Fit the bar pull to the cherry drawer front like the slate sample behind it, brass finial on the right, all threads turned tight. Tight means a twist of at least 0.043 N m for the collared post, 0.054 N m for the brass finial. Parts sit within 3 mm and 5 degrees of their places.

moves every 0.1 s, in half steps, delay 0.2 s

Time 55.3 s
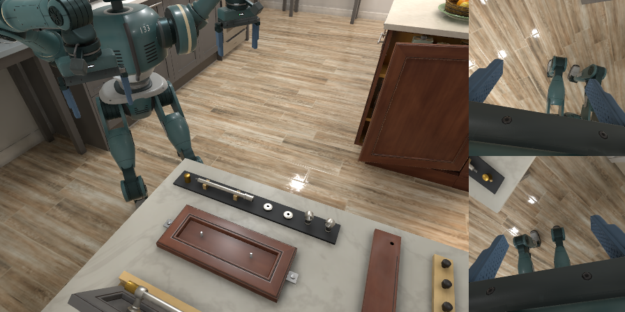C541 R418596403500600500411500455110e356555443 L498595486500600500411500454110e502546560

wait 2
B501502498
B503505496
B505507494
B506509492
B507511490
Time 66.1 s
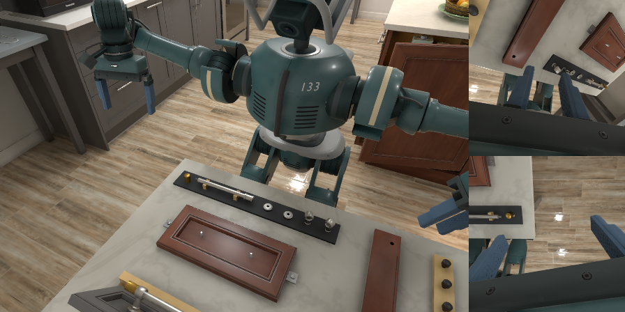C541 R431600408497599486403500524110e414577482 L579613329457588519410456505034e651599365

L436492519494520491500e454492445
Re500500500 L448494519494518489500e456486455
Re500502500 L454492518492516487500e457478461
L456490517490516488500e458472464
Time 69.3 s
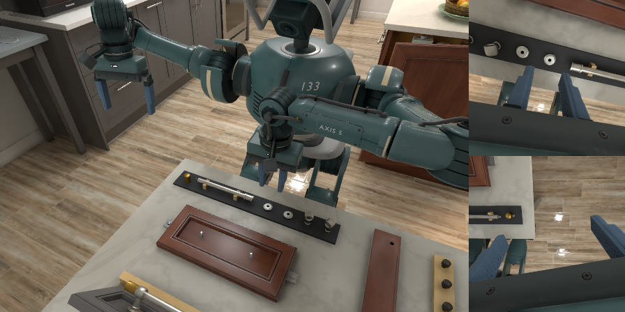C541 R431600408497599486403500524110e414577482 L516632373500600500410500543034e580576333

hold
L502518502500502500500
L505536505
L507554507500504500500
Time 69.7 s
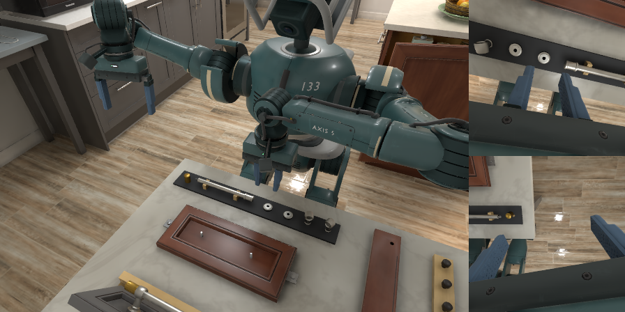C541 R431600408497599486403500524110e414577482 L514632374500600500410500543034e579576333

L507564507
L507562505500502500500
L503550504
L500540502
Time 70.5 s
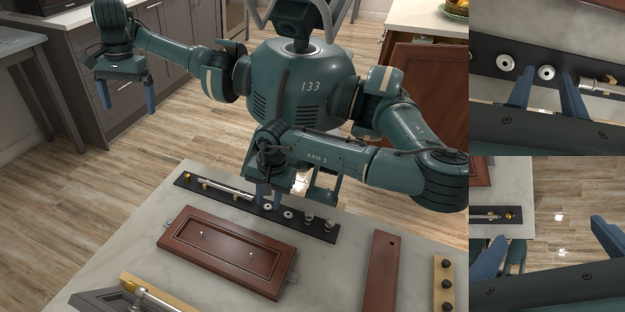C541 R431600408497599486403500524110e414577482 L516652375500600500411500545034e577587331

L500504500
hold
L500500500500500500482
hold
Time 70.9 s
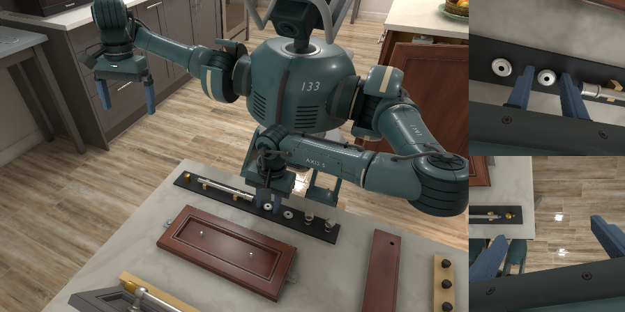C541 R431600408497599486403500524110e414577482 L516655375500600500411500545034e576588331

hold
hold
hold
hold
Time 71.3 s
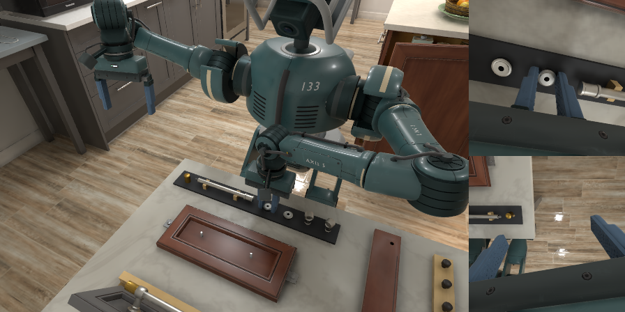C541 R431600408497599486403500524110e414577482 L516655375500600500411500545023e576588331

L498492498e500486502
L493482495e497482505
L473472484
L449466472
L426464460
L413468454
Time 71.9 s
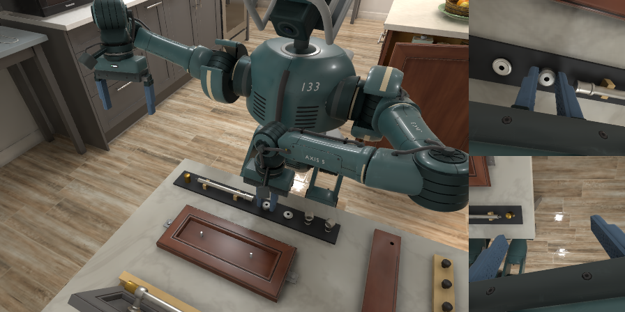C541 R431600408497599486403500524110e414577482 L514651374500600500411500545023e576586331

L409478450
L406490449
L406502449
L409510450
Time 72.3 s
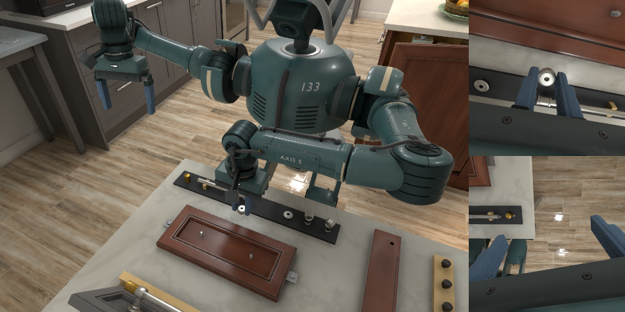C541 R431600408497599486403500524110e414577482 L497645365500600501411500545023e566584334

L429512461e445508523
L449510474
L475506486
L493504495498500500500
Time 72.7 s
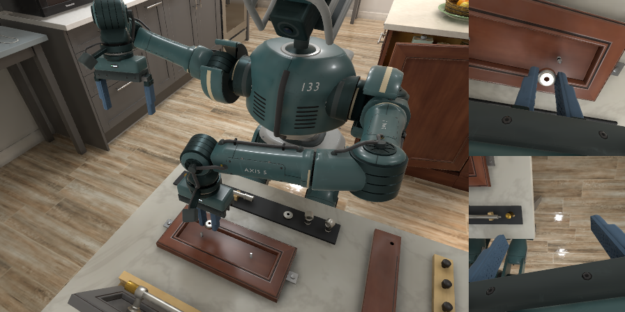C541 R431600408497599486403500524110e414577482 L480645356500600501411500545023e552587338

hold
L500500500
hold
L498502502
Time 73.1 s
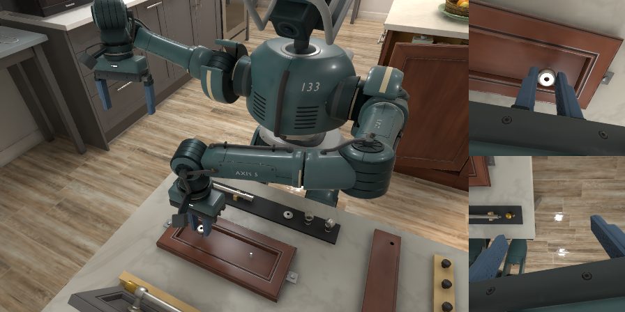C541 R431600408497599486403500524110e414577482 L475647353500600500411500545023e550587340

L499506504
L499512504498500500500
L498516502
L498520502
L500522500
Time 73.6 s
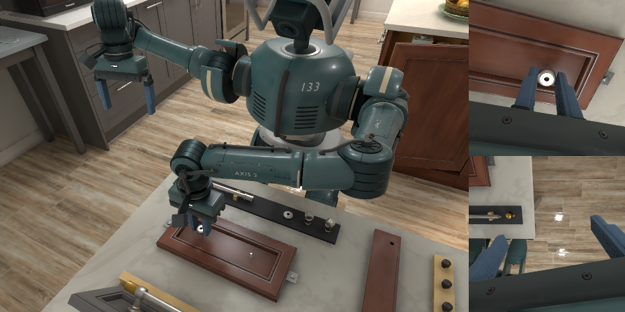C541 R431600408497599486403500524110e414577482 L475648354500600499411500545023e549588340

L500522500
L500516500
L500508500
hold
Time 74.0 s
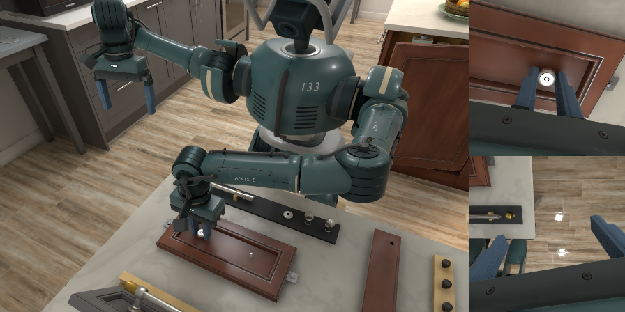C541 R431600408497599486403500524110e414577482 L475652354500600499411500545023e549590340

hold
hold
L500500500500500500511
hold
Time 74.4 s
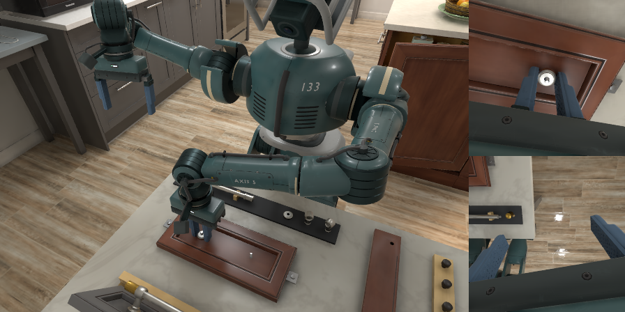C541 R431600408497599486403500524110e414577482 L475653354500600499411500545023e549591340

hold
hold
L500494500
L500486500
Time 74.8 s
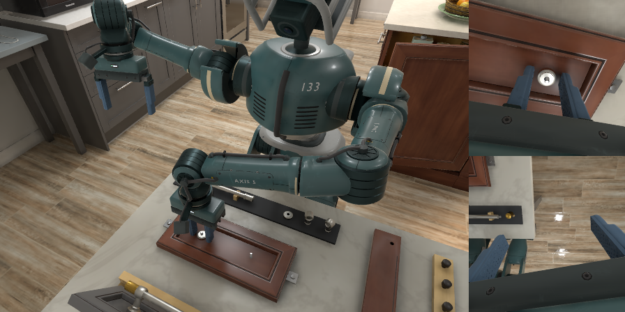C541 R431600408497599486403500524110e414577482 L475653354500600499411500545034e549591340

L504474501
L513464504
L536462510
L566468517e555470479
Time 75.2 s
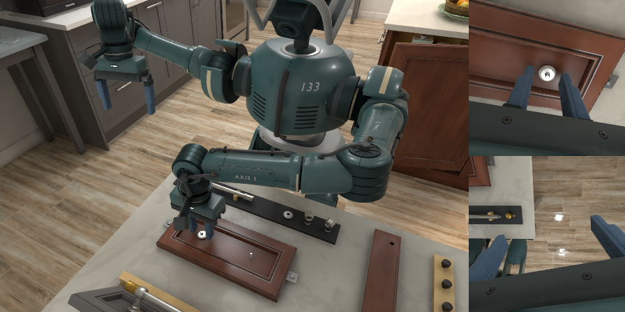C541 R431600408497599486403500524110e414577482 L475649354500600499411500545034e549590340

L593476525
L606480529
L613486532
L613494532
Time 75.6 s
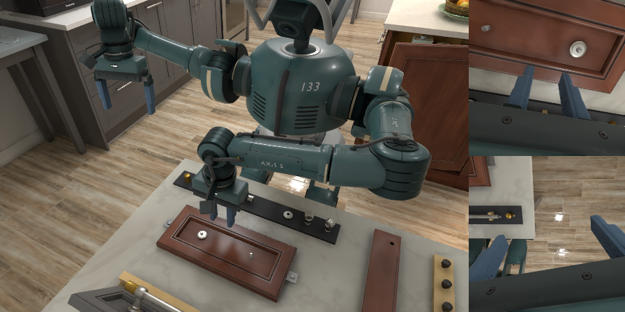C541 R431600408497599486403500524110e414577482 L490643358499600499411500545034e560584336

L615502534
L615506534
L600506528e581496499
L575506522
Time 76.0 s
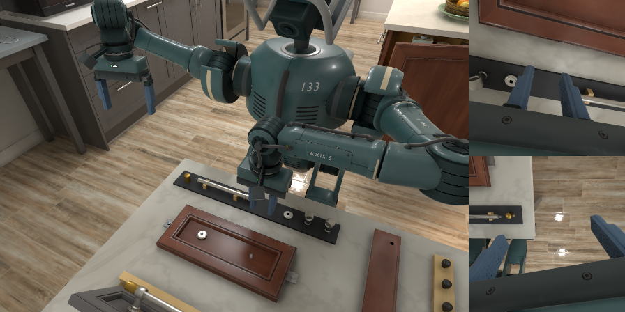C541 R431600408497599486403500524110e414577482 L514642365499600498411500545034e579583332

L545504515
L519504507
hold
L500500500
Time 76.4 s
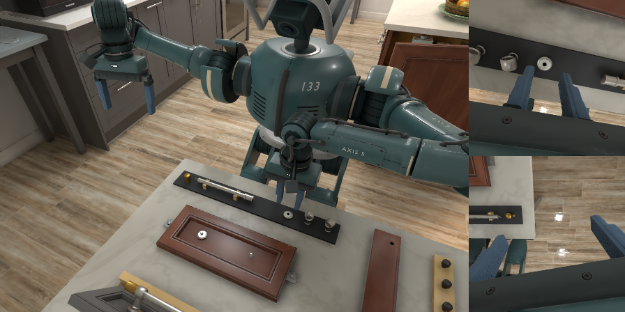C541 R431600408497599486403500524110e414577482 L527643369499600499411500545034e593582332

hold
L500506498
L500516498500500498500
L502526498
L500532500
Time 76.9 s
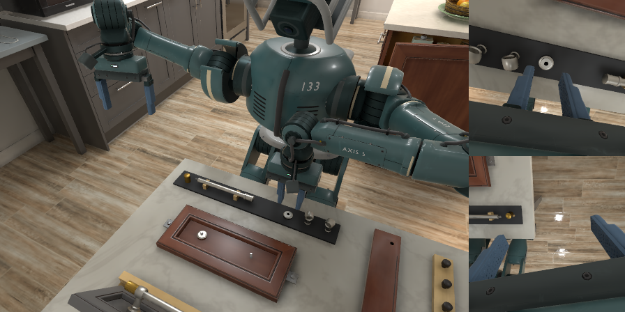C541 R431600408497599486403500524110e414577482 L528644369500600499411500545034e593583332

L500534500
L500532500
L500528500
L500522500
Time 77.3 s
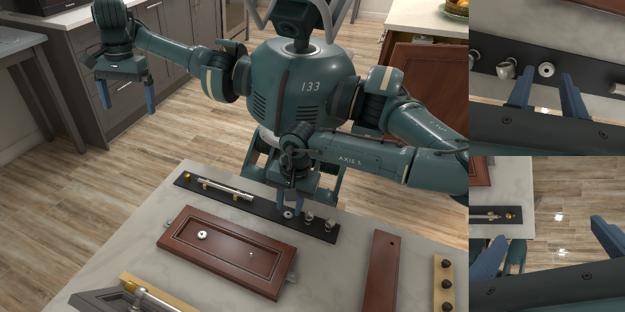C541 R431600408497599486403500524110e414577482 L528649369501600499411501545034e592586331

L500512500
L500504500
hold
L500500500500500500482
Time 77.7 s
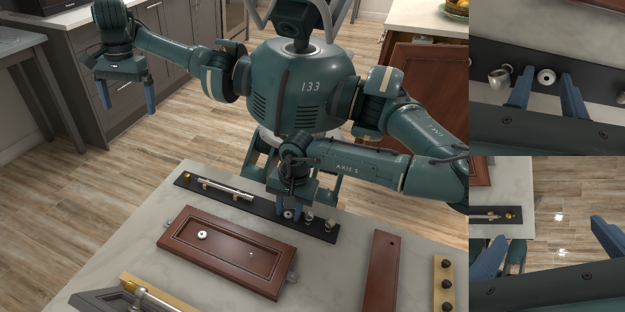C541 R431600408497599486403500524110e414577482 L528654369501600499411501545034e592589330

hold
hold
hold
hold
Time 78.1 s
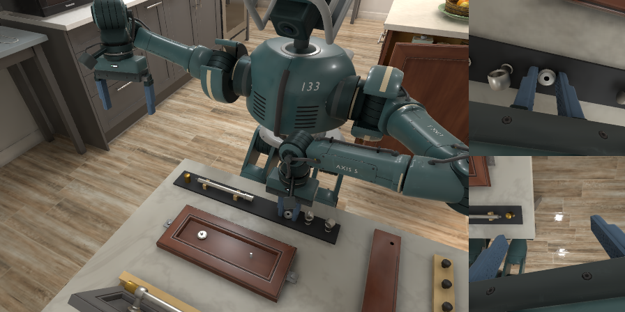C541 R431600408497599486403500524110e414577482 L528655369501600499411501545024e592589330

hold
L497490496500500500492
L492480491
L477468471
L459462450
L442462433e478482502
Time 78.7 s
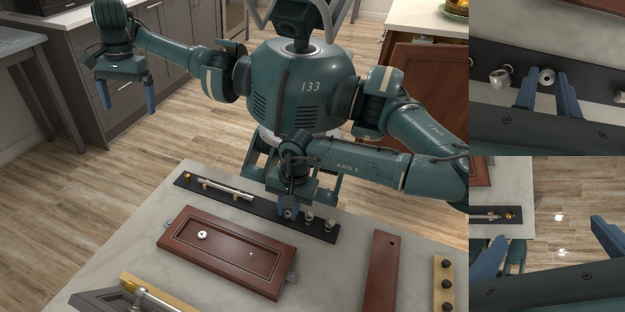C541 R431600408497599486403500524110e414577482 L527653368501600499411501545023e592588331

L432470422e466486502
L429486415e458498501
L431502416e453510500
L444510432e460508501
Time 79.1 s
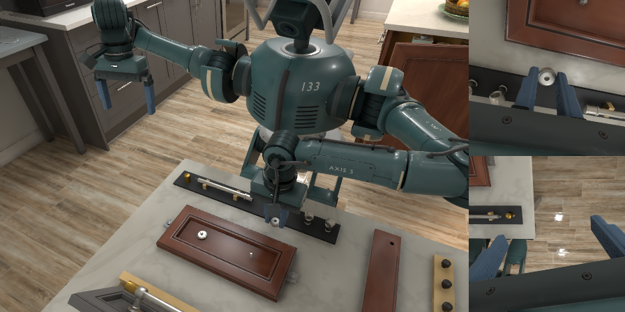C541 R431600408497599486403500524110e414577482 L516645355501600499411501545023e587585331

L460510452
L480508475
L492504491
hold
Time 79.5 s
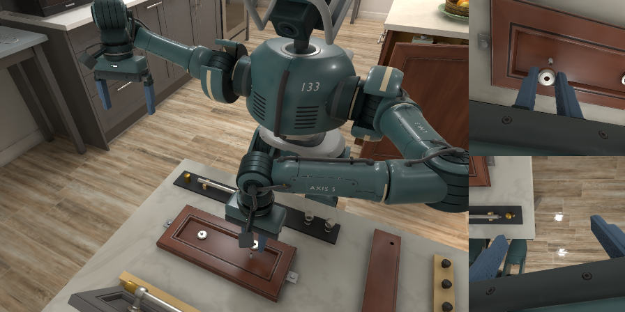C541 R431600408497599486403500524110e414577482 L504646341501600499411501545023e579586331

hold
L500504502
L500508500
L500514500
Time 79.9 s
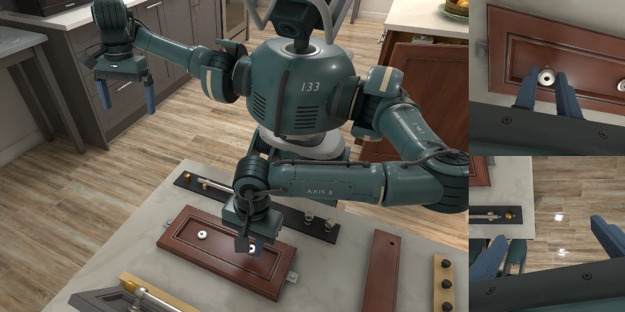C541 R431600408497599486403500524110e414577482 L503646339501600499411501545023e578586331

L500518500
L500520500
L500522500
L500520500
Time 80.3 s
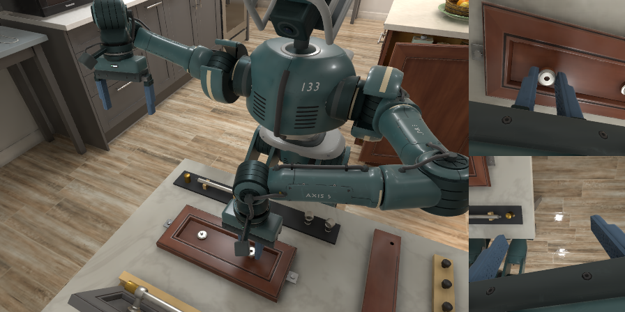C541 R431600408497599486403500524110e414577482 L503649340501600499411501545023e578588331

L500516500
L500508500
hold
hold
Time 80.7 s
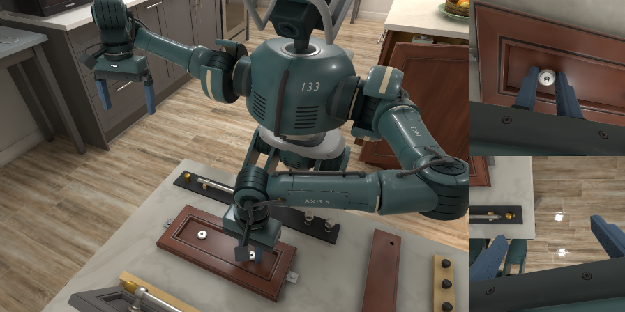C541 R431600408497599486403500524110e414577482 L503653340501600499411501545023e577590331

L500500500500498502511
hold
L500500500500500500500
hold
L500498500
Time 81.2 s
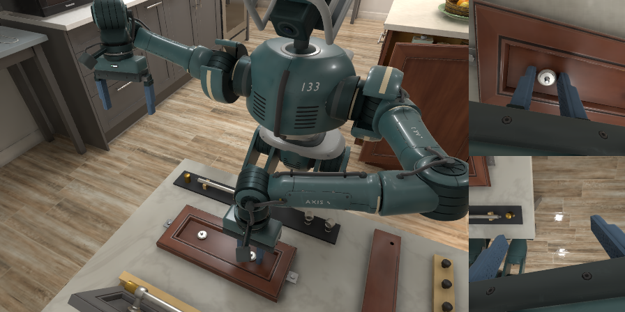C541 R431600408497599486403500524110e414577482 L503653340500600499411500545030e578590330

L500490500
L500478502500502500496
L507466505500508500500
L518456511500520500500
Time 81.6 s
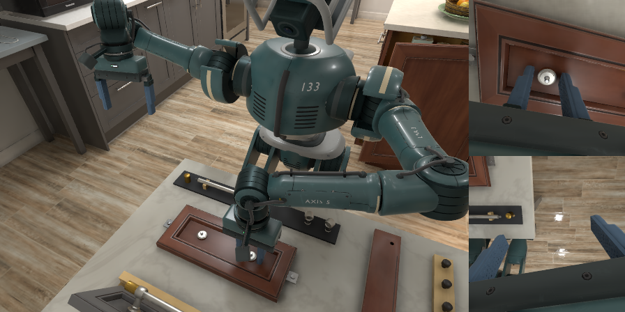C541 R431600408497599486403500524110e414577482 L503652340500600499411501545034e578590331

L545456529500546500500
L571460547500574500500e563478502
L587468559500590500500
L593476561502596500500
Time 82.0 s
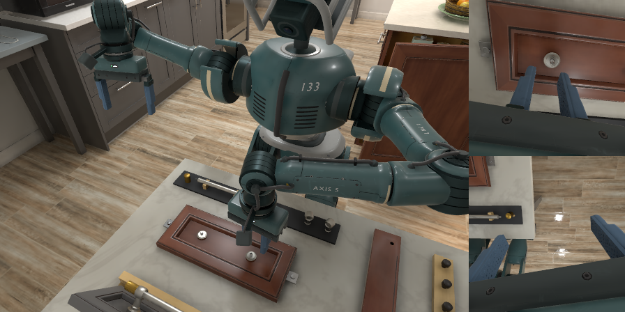C541 R430600408497599486403500524110e414577482 L508644343500600499420501560030e582586331

L600490564502600498500
L596502563500596498500
L578508552500578498500
L555506537502556500500e544504511
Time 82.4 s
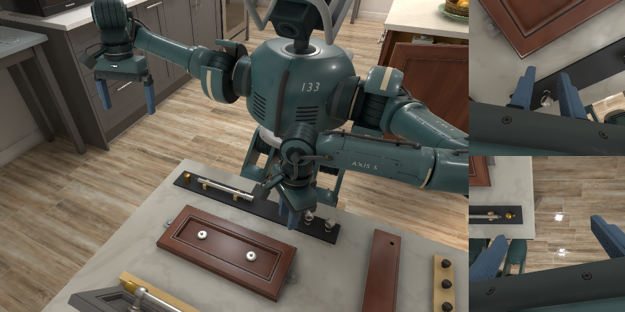C541 R431600408497599486403500524110e414577482 L527639355500600499475501597030e599585332

L528504520502530500500
L509502507
hold
hold
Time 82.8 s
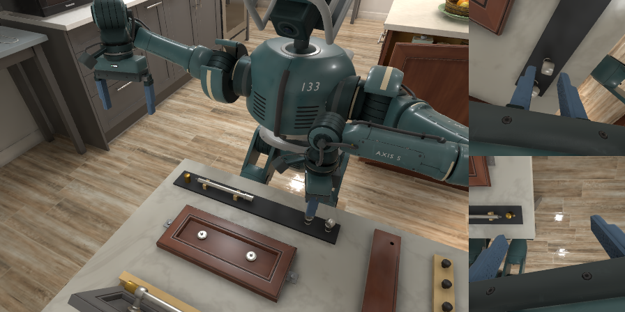C541 R431600408497599486403500524110e414577482 L539640363499600499517501598030e609587334

L502516500500502498500
L502532500500504498500
L502538500500504500500
L500534500
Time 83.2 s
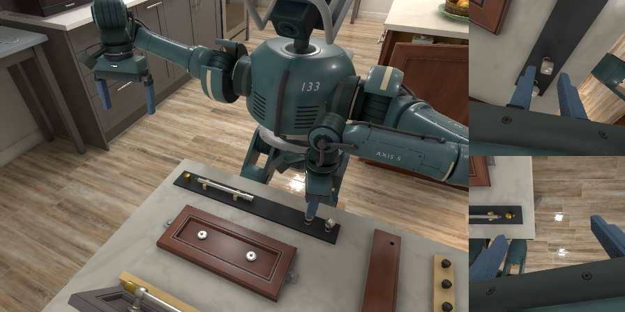C541 R431600408497599486403500524110e414577482 L539641363500600499518501598030e609587334

L500530500
L500524500
L500512500
hold
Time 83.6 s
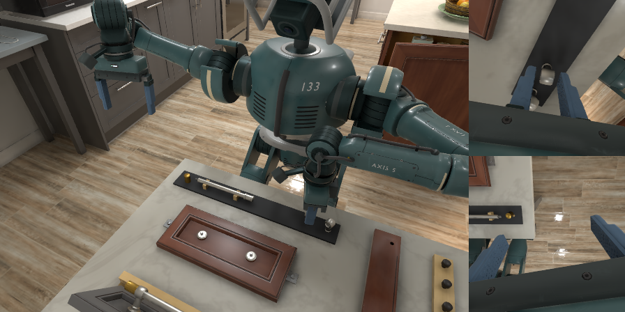C541 R431600408497599486403500524110e414577482 L539648363500600499520501598030e609591333

hold
L500500500500500500479
hold
hold
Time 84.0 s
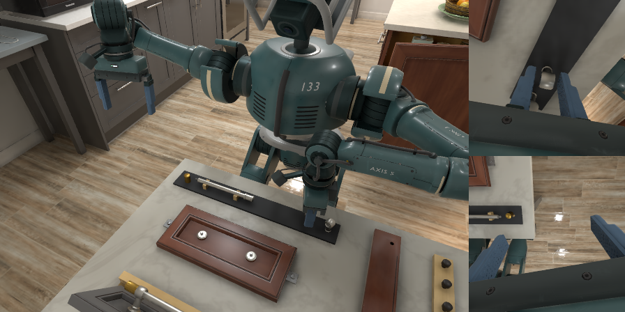C541 R431600408497599486403500524110e414577482 L539651363500600499520501598030e608592333

hold
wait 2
L500490500500500500493
L498480500500496500500
L489472494500476500500
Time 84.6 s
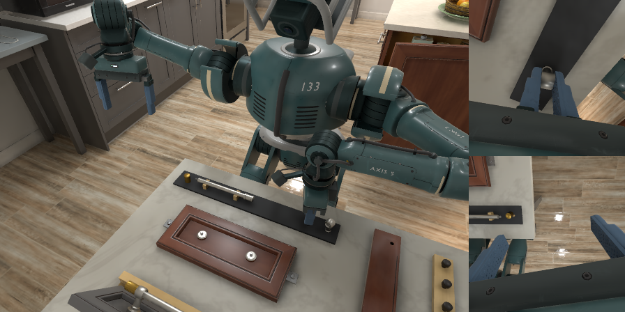C541 R431600408497599486403500524110e414577482 L539651363500600499520501598016e608592333

L477470486500452500500
L465474475500422500500e475478496
L457480471500402500500e465476496
L452482469500394500500e461476496
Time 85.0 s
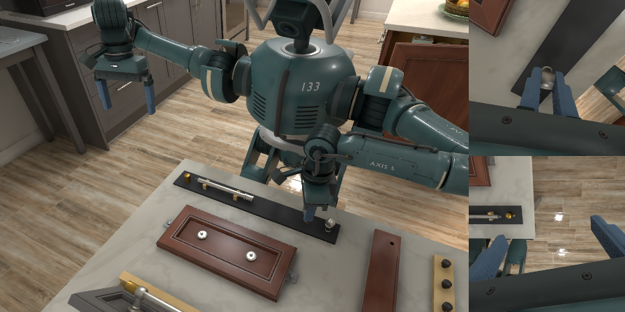C541 R431600408497599486403500524110e414577482 L538646362500600499509501600016e607590333

L450484468500390500500
L450486468500390500500
L450488468500390500500
L450494468498390500500
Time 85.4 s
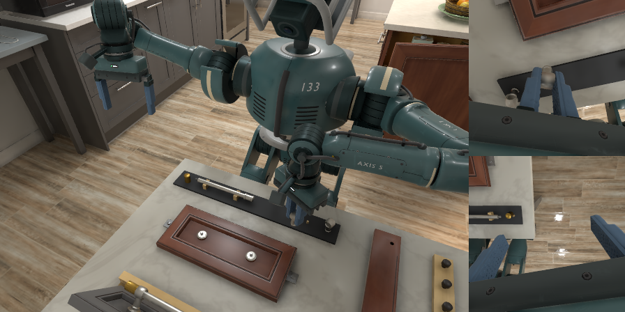C541 R431600408497599486403500524110e414577482 L528642355501600499434501576016e599585332

L452500467498390500500e460484501
L452506467498390500500e460486501
L452508467498390502500e460488503
L450510468500390502500
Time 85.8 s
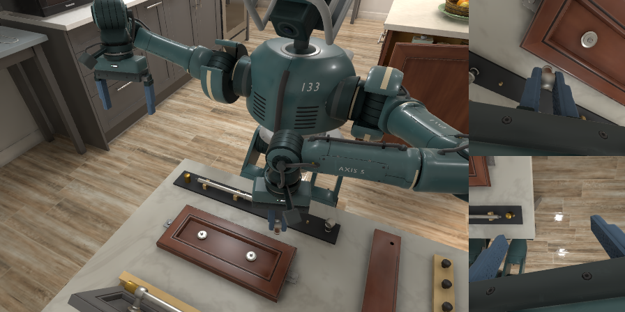C541 R431600408497599486403500524110e414577482 L517640349501600499400501505016e590582331

L452506469500396500500
L462504476500416500500
L473504482498440500500
L486504490498468500500
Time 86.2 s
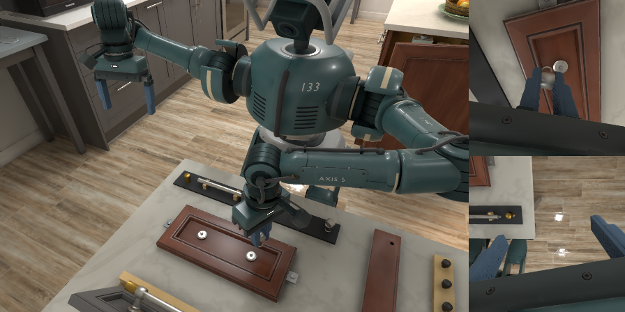C541 R431600408497599486403500524110e414577482 L507642342501600500426501433016e581581332

L495502497500488500500
hold
hold
L502504500
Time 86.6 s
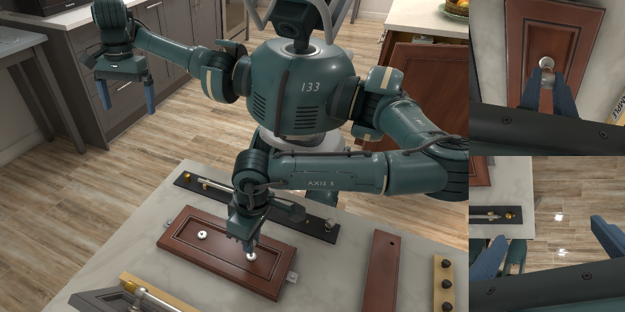C541 R431600408497599486403500524110e414577482 L503643340501600499448500415016e578581332

L500508500
L500514500
L500516500
L500514502
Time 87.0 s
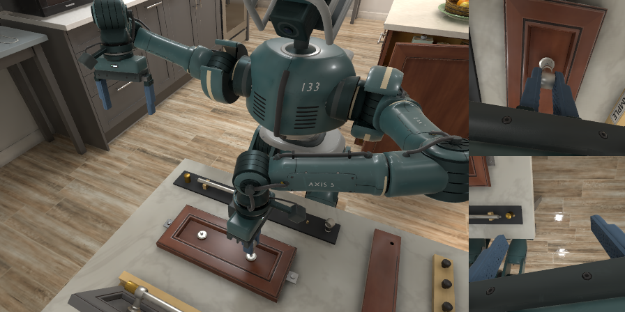C541 R431600408497599486403500524110e414577482 L503643339501600499448500415016e578582332

L500510500
L500506500
hold
hold
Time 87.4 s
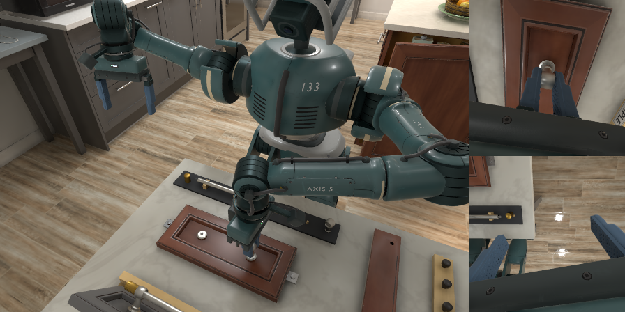C541 R431600408497599486403500524110e414577482 L503646340501600500448500415016e578583332

L500502500500546500500e500500500
L500502500500594500500
L500502500500618500500
L500502500500620502500e504510497
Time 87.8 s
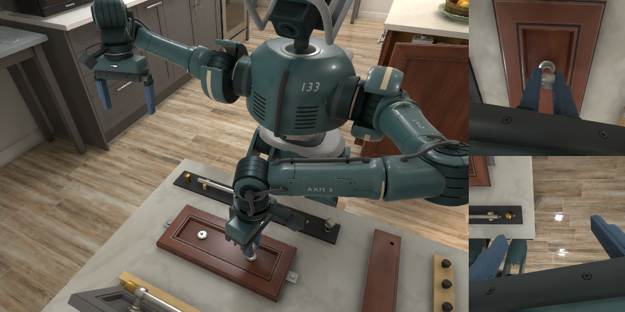C541 R431600408497599486403500524110e414577482 L503646340501600499431500428016e578583332

L500502500500618500500
L500502500500618500500
L500502500500618500500
L500502500500618500500e500510498
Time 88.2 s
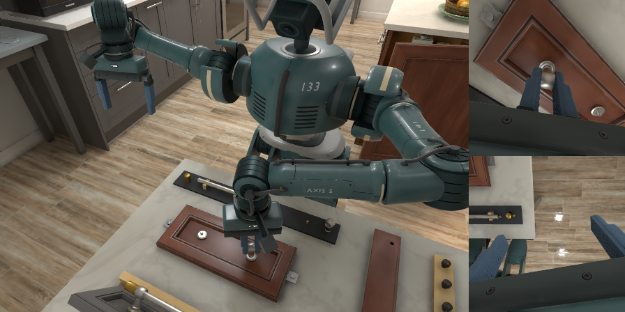C541 R431600408497599486403500524110e414577482 L503646340501600499400501506016e578585331

L502500500500618500500
L502500500500616500500
L502500500500618500500e502504500
L502500500500618500500
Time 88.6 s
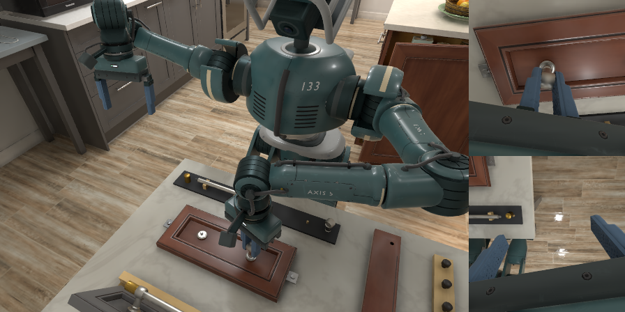C541 R431600408497599486403500524110e414576482 L503646340500600499431501572016e578588331

L502500500500620500500
L502500500500620500500
L502500500500618498500e498502500
L502500500500618498500
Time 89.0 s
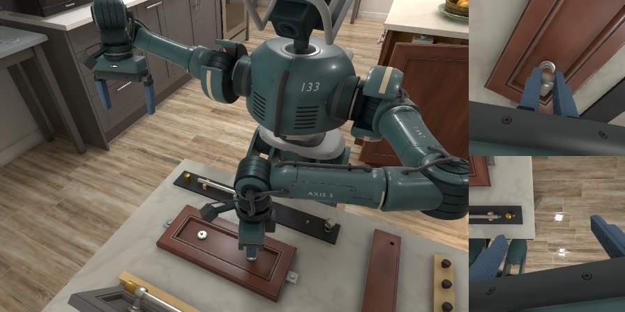C541 R431600408497599486403500524110e414577482 L503646340500600499520501598016e579590330

L502500500500618500500
L502500500500618500500
L502500500500618498500e500500500
L500500500500618500500
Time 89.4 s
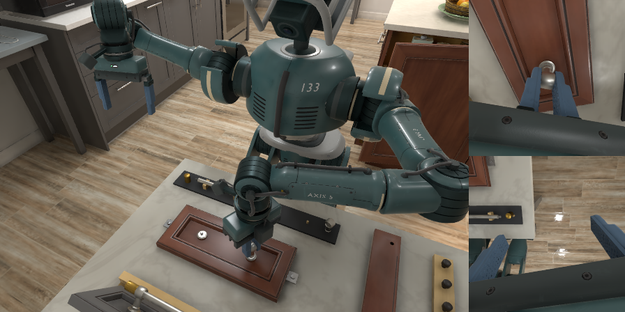C541 R431600408497599486403500524110e414577482 L503646340500600499587501550016e579591330

L500500500500618500500
L500500500500610500513
L500500500500574500500
L500500500500524500500e500496500
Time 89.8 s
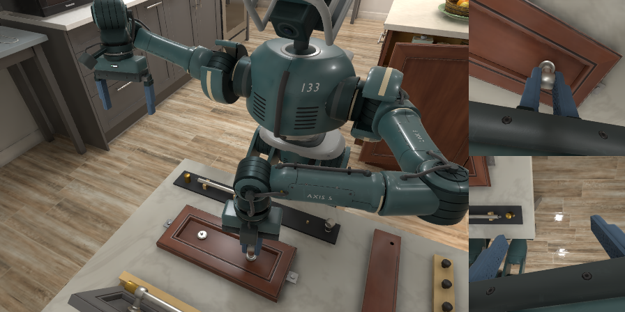C541 R431600408497599486403500524110e414577482 L503646340500600499595500468016e578593330

L500500500500458500500
L500500500500406500500
L502500500500382500500e498494500
L500498500500382500500
